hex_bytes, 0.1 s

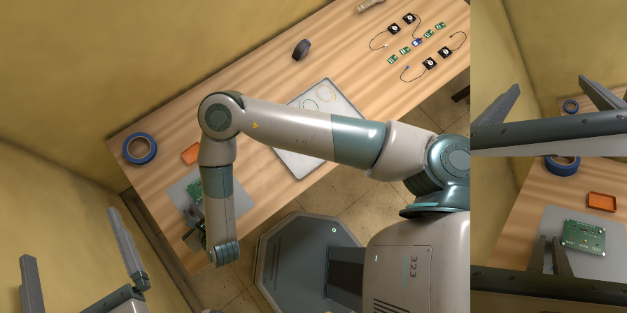R -117 974 106, -42 78 46, 73 -1 68, 14. L -240 488 8, -49 32 81, 86 1 52, 128. Camera 997, 3 96 29, 100 -3 0

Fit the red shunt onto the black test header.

7FC80880B8077F3809E33800800800800800800000
